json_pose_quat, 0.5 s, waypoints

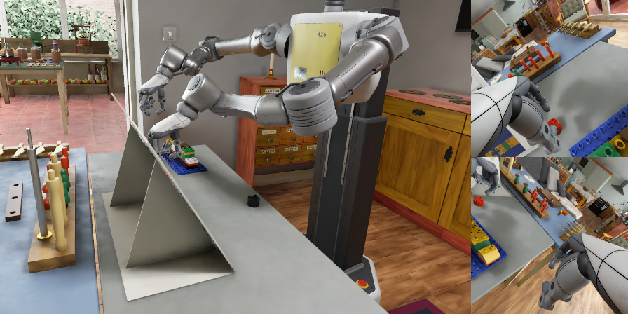R 549 -380 114, 0 0 -100, 98 20 0, 15, tips 16 29 122, 18 72 123, 7 47 80, -11 44 71. L 634 -58 55, -1 -5 -100, -99 15 1, 16, tips 16 -27 122, 18 -73 123, 6 -47 80, -11 -44 72. Base. Camera 985 863 414, -52 -79 -33, -85 53 5
{"right": {"position": [0.549, -0.380, 0.114], "rotation": [0.002, -0.633, -0.774, -0.001], "gripper": 0.015, "thumb": [0.016, 0.029, 0.122], "index": [0.018, 0.072, 0.123], "middle": [0.007, 0.047, 0.080], "ring": [-0.011, 0.044, 0.071]}, "left": {"position": [0.634, -0.058, 0.055], "rotation": [0.020, 0.650, -0.759, 0.014], "gripper": 0.016, "thumb": [0.016, -0.027, 0.122], "index": [0.018, -0.073, 0.123], "middle": [0.006, -0.047, 0.080], "ring": [-0.011, -0.044, 0.072]}, "base": [0.000, 0.000, 0.000]}

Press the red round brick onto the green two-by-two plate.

{"right": {"position": [0.548, -0.380, 0.114], "gripper": 0.014}, "left": {"position": [0.637, -0.055, 0.040], "rotation": [0.019, 0.649, -0.760, 0.014], "thumb": [0.016, -0.029, 0.122], "index": [0.018, -0.073, 0.124]}}
